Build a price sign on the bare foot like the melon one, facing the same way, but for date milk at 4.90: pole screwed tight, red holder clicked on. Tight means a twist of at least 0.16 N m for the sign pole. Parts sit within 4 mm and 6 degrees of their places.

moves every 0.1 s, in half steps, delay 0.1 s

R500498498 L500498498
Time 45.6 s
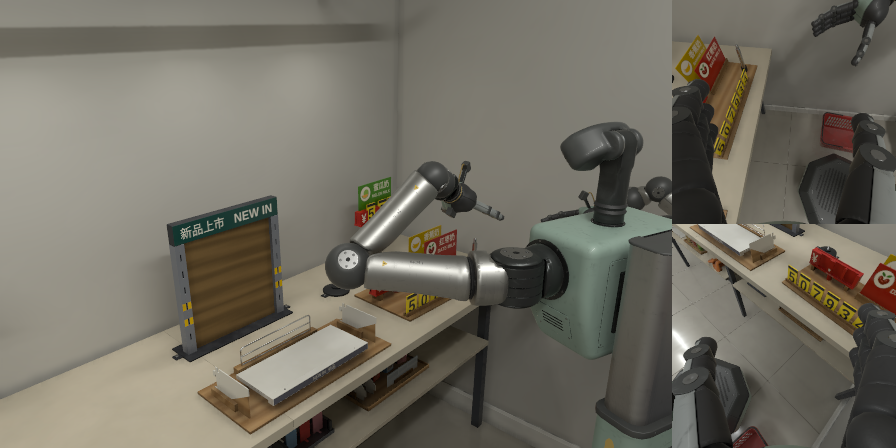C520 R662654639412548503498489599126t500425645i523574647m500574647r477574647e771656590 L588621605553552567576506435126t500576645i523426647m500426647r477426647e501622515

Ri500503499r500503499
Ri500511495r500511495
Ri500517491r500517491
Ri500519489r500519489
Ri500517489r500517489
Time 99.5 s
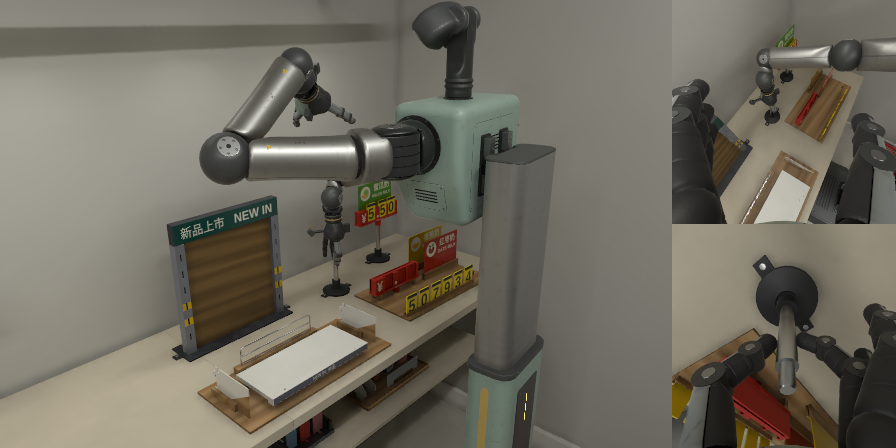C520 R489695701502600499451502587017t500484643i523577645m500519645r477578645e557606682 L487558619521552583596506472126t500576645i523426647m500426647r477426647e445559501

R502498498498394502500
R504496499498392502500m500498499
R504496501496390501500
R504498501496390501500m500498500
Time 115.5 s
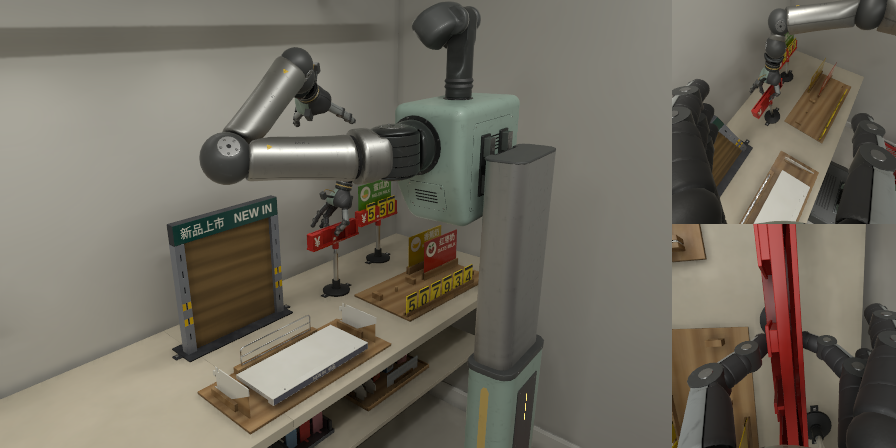C520 R488668701474595480429495570022t500480644i523578645m500520646r477579645e579587702 L487558619521552583596506472126t500576645i523426647m500426647r477426647e445559501

hold
hold
R504498499
hold
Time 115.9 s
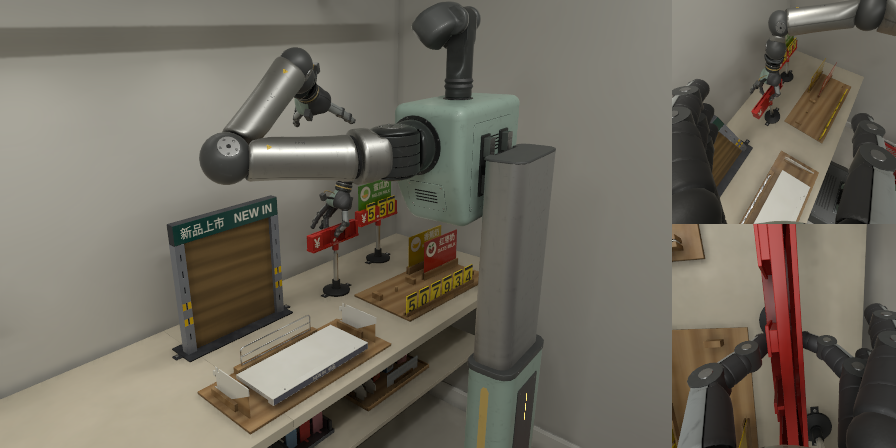C520 R488668701474595480429495570022t500480644i523578645m500520646r477579645e579587702 L487558619521552583596506472126t500576645i523426647m500426647r477426647e445559501

hold
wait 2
R504498499
hold
hold
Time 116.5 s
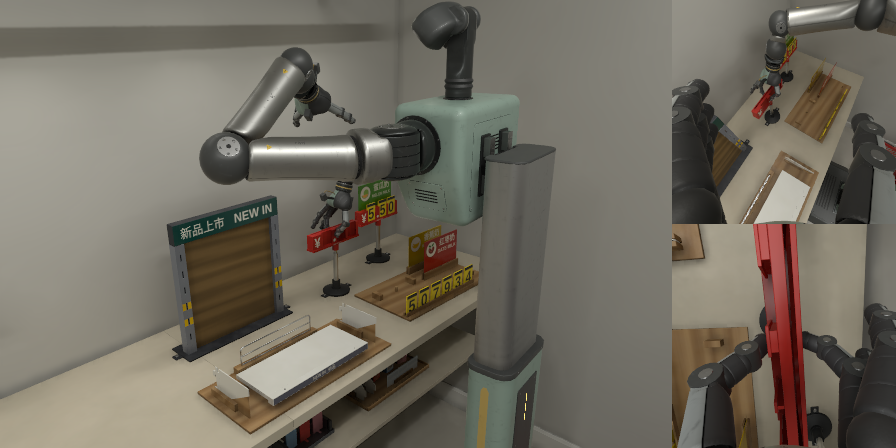C520 R488668701474595480429495570022t500480644i523578645m500520646r477579645e579587702 L487558619521552583596506472126t500576645i523426647m500426647r477426647e445559501

hold
R504504499
R504510499
R504514499
R504516499
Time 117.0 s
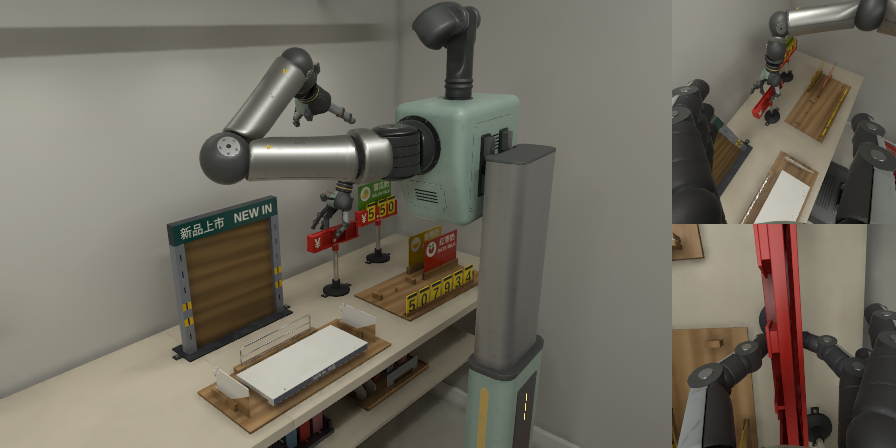C520 R488670701474594480429495570022t500480644i523578645m500520646r477579645e579588702 L487558619521552583596506472126t500576645i523426647m500426647r477426647e445559501

R502514498
R504516499
R506518499
R506520499
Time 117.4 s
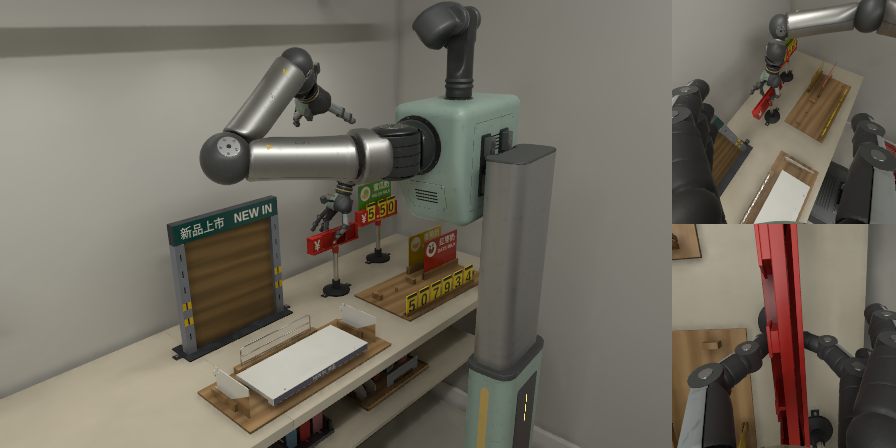C520 R488671701473594480429494570022t500481643i523578645m500520646r477579645e578589701 L487558619521552583596507472126t500576645i523426647m500426647r477426647e445559501

hold
hold
R506506499
R506502499
R506496499
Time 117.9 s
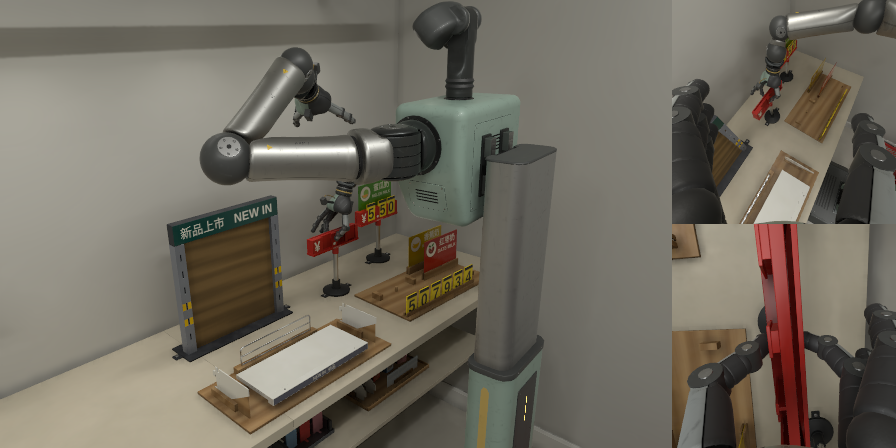C520 R488672701473594480429495570022t500481644i523578645m500520646r477579645e578589701 L487558619521552583596506472126t500576645i523426647m500426647r477426647e445559502

R506492499e500490502
hold
hold
hold
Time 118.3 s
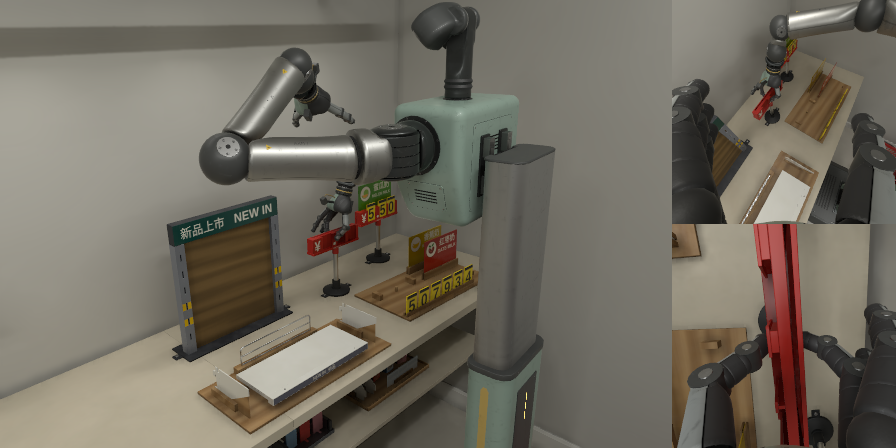C520 R488672701474595480429495570022t500480644i523578645m500520646r477579645e579588702 L486558619521552583596506472126t500576645i523426647m500426647r477426647e445559502

hold
R502496498t500519492m500468484r500499500
R502498498500500500500t500507498m500488496
Rt500499500m500500501r500501500
Rm500501500r500501500
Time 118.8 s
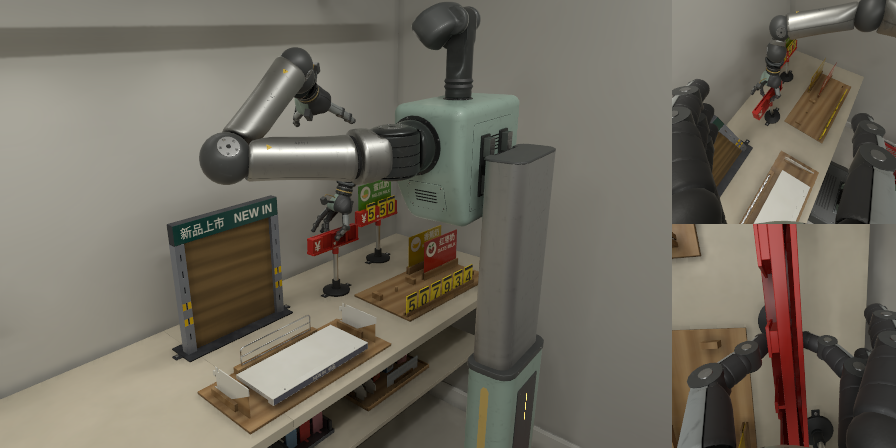C520 R488672701474594481429494570025t500479644i523578645m500521647r477578645e579588702 L487558619521552583596506472126t500576645i523426647m500426647r477426647e445559502

R502486498t500499500
R502468498t500501499m500498499
R502446498t500499499m500499499
R506432499e504460511
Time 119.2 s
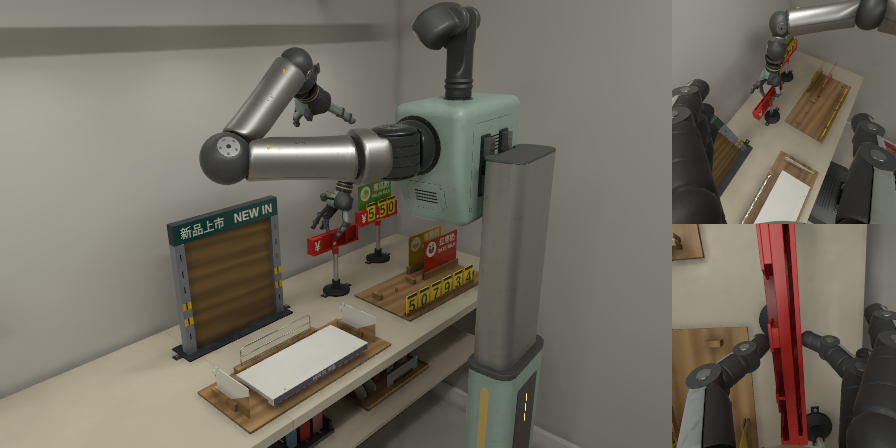C520 R488666702474595481429495570027t500478644i523578645m500523647r477579645e580586703 L486558619521552583596506472126t500576645i523426647m500426647r477426647e445559502

R522418500500500502500t500499500i500503499r500503499e523438520
R547418500t500498501i500513493m500501500r500512493e549438522
R577450499500502502500t500498501i500517490r500516489e576464521
R599488500t500498501i500516489r500514490
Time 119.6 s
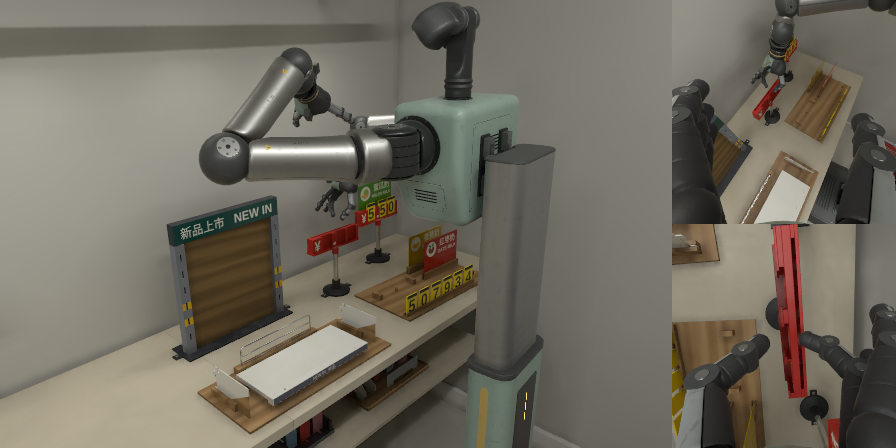C520 R498651701473594481429493571028t500477644i523588640m500523646r477588640e591575707 L486558619521552583596506472126t500576645i523426647m500426647r477426647e445559501

R611514502500502502500i500511492r500512491
R609524502i500509493r500508494
R607530501500502500500r500506495
R607530501500502500500
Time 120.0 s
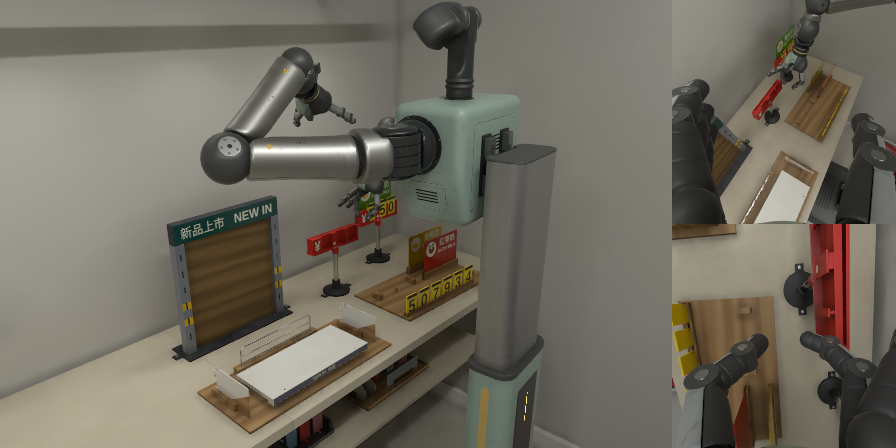C520 R524657702471594482431492572029t500476645i523602630m500523646r477601630e615576707 L487558619521552583596506472126t500576645i523426647m500426647r477426647e445559502

R606528499502502502500i500501499
R606528499
R608530499500502502500
R607530501500502502500t500499500i500502498r500501500
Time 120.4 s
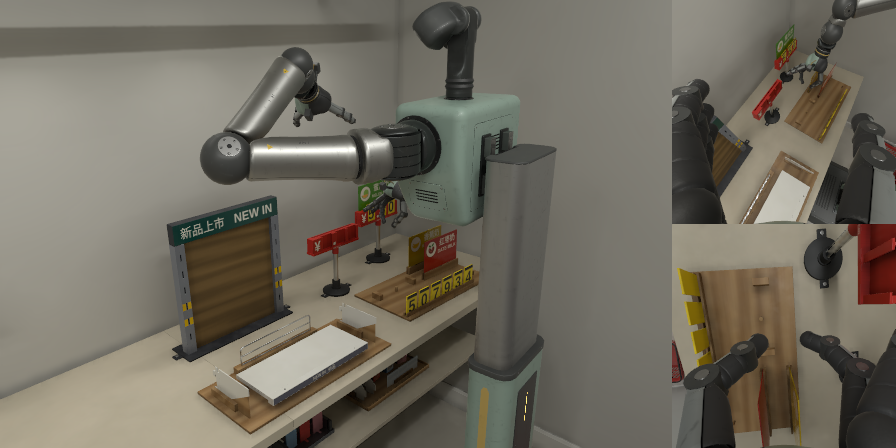C520 R544663702469594483432491573029t500476645i523601631m500523646r477602629e636574701 L487558619521552583596506472126t500576645i523426647m500426647r477426647e445559502

R607528501502502502500
R607528501
R608528499502502500500
R608528499
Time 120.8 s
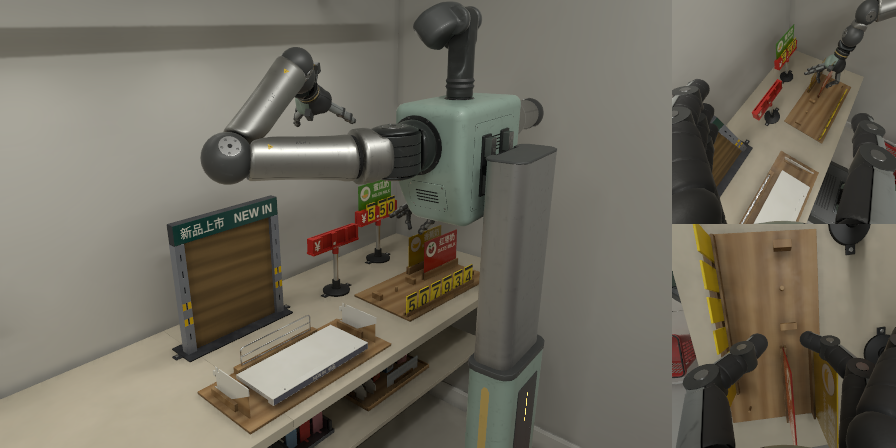C520 R566669703468593484433490573030t500475645i523601631m500523646r477603629e653568693 L487558619521552583596506472126t500576645i523426647m500426647r477426647e445559502

R608528499502502502500
R608528499
R608528499500502502500
R605532501
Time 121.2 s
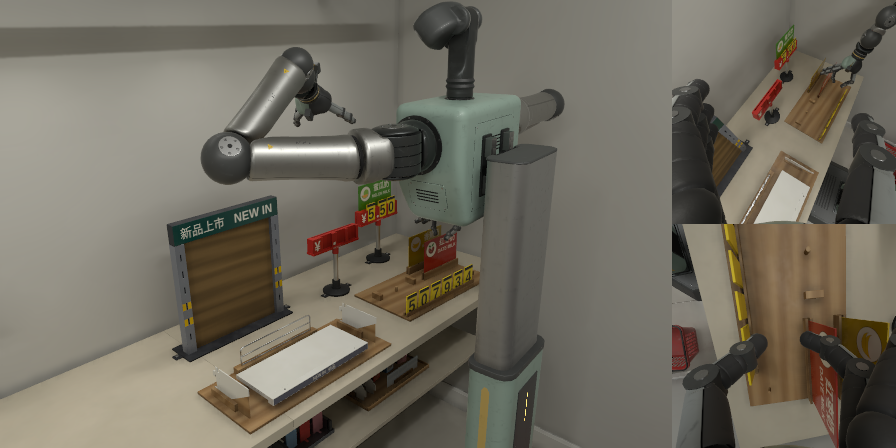C520 R592677703466593485434488575030t500475645i523601631m500523646r477603629e664560684 L487558619521552583596506472126t500576645i523426647m500426647r477426647e445559502

R593540499502502500500
R579550499
R555558499502502500500
R535560498
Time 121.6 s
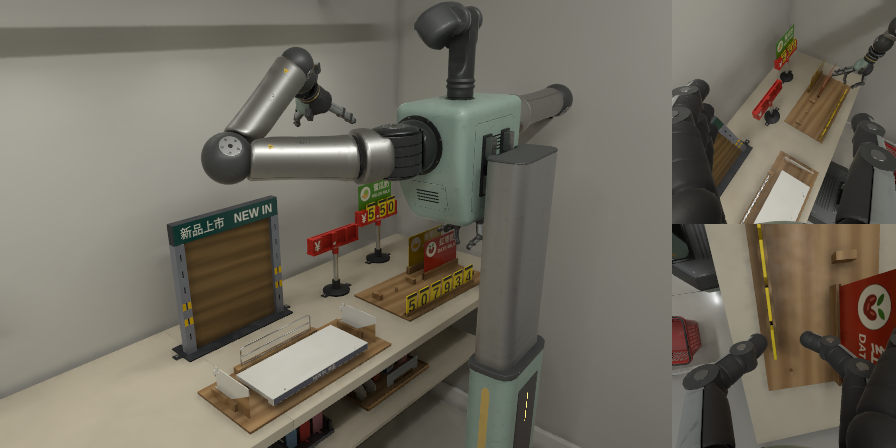C520 R606687704465593486435488575030t500475645i523601631m500523646r477603629e665559682 L487558619521552583596506472126t500576645i523426647m500426647r477426647e445559502

R519554497
R509544497
R502534498
R500522498
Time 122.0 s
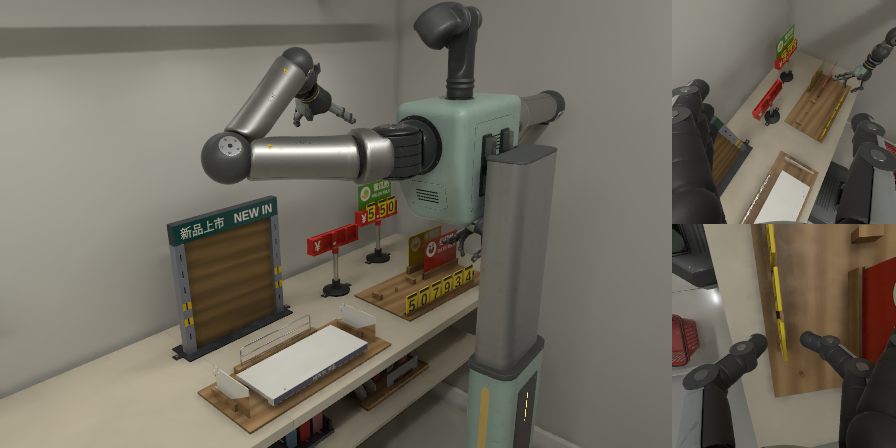C520 R608698704465593486436488576030t500475645i523601631m500523646r477603629e662564686 L487558620521552583596506472126t500576645i523426647m500426647r477426647e445559502

R501510496
hold
hold
hold
hold
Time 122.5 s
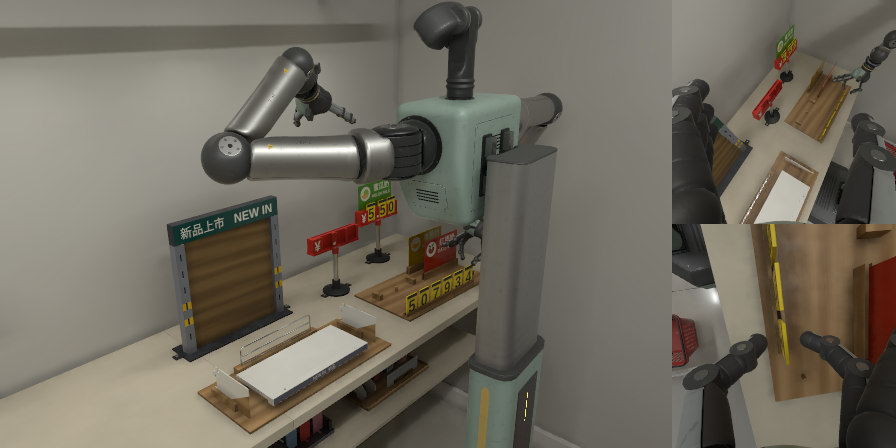C520 R608699704465593486436487576030t500475645i523601631m500523646r477603629e661565687 L487558619521552583596506472126t500576645i523426647m500426647r477426647e445559502

hold
R498498498
R496498497
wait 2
R500498498
hold
R500504498t500503500i500502498m500498500
R498516498500500502500t500504500m500496500
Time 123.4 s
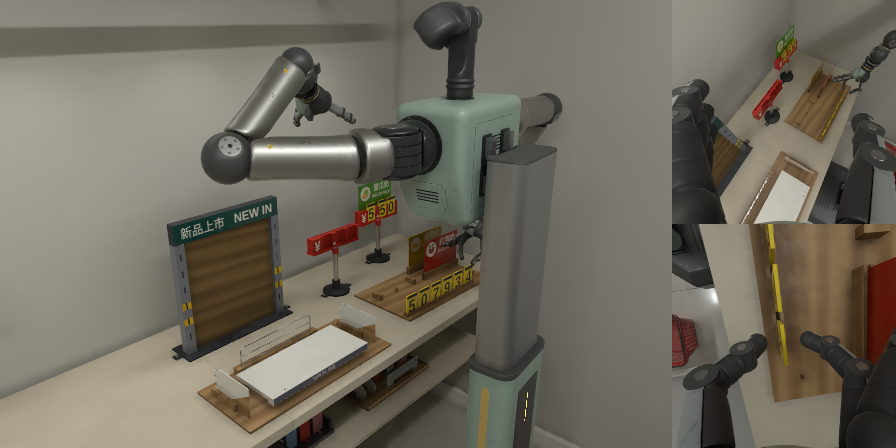C520 R608699704465593486436487576030t500475645i523601631m500523646r477603629e660565687 L487558619521552583596506472126t500576645i523426647m500426647r477426647e445559502

R496528497
R498536498t500504500i500502498m500496500
R500532498t500504500m500496500
R500522498500500500500t500504500m500496500
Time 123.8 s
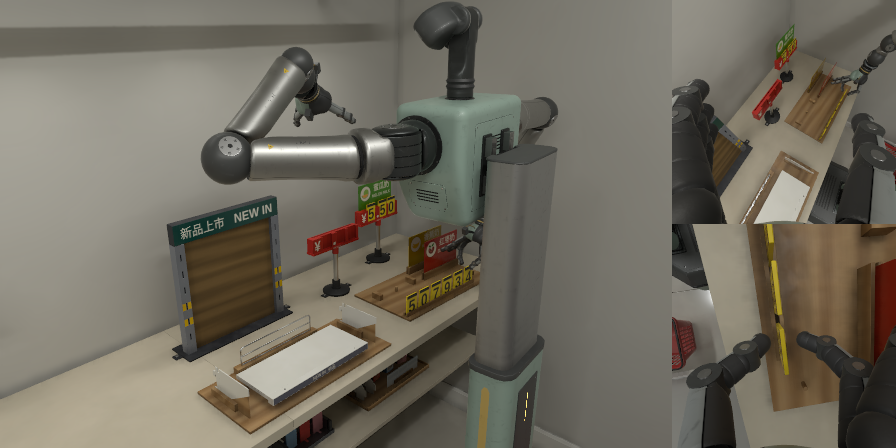C520 R607706704465592486436487576022t500479645i523600631m500519646r477603629e657570689 L487558619521552583596506472126t500576645i523426647m500426647r477426647e445559502

R501512496t500504500m500496500
R501504496t500504500m500496500
Rt500504500m500496500
Rt500504500m500496500
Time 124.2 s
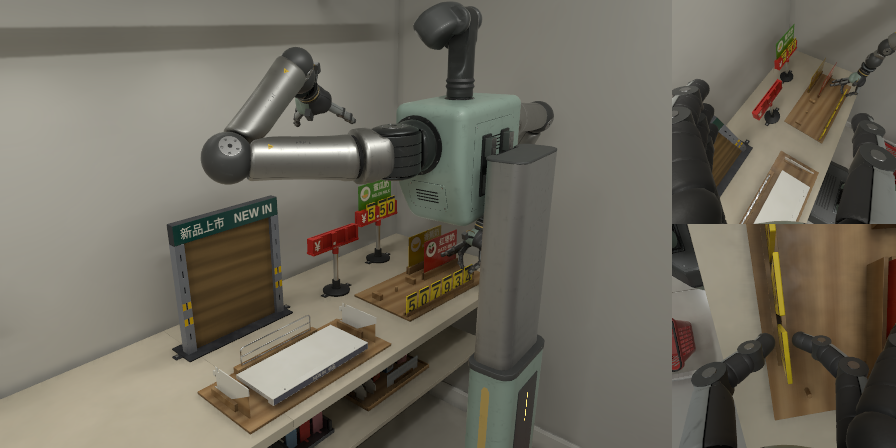C520 R607709704465592485436487576013t500483644i523600631m500514646r477603629e656572690 L487558619521552583596506472126t500576645i523426647m500426647r477426647e445559502

Rt500504500m500496500
Rt500504500m500496500
Rt500504500m500496500
Rt500504500m500496500
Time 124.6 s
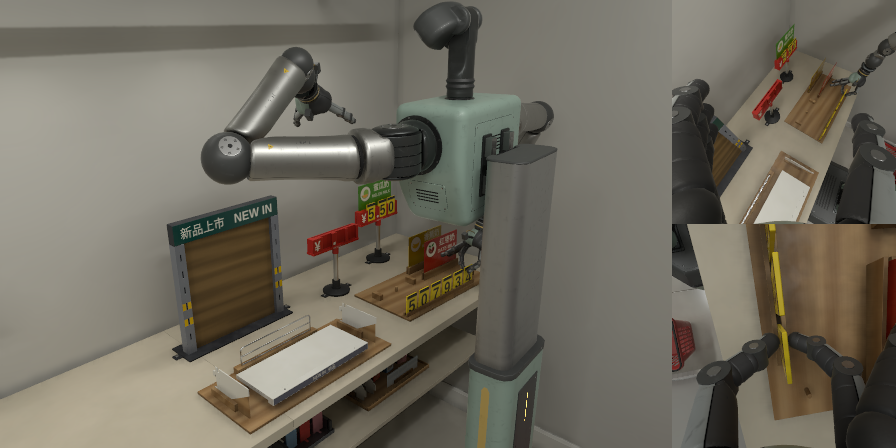C520 R607709704465592485436487576005t500488644i523600631m500510646r477603629e656572690 L487558619521552583596506472126t500576645i523426647m500426647r477426647e445559502

Rt500504500m500498500
Rt500507497i500501499m500488495r500499501
Rt500516491i500499501m500474484r500496504
R500494498t500524485i500496504m500462473r500494505
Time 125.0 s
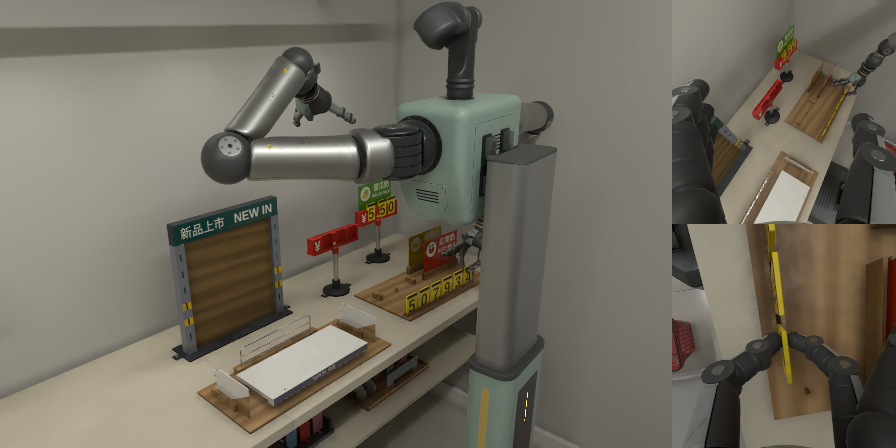C520 R607708704465592486436487576000t500490645i523600632m500508646r477602629e656572690 L487558619521552583596506472126t500576645i523426647m500426647r477426647e445559502

R500480498i500494505r500493506
R498462498t500524486i500493505m500463474r500494505
R497444495i500494505r500494505
R490430496i500495504r500493505
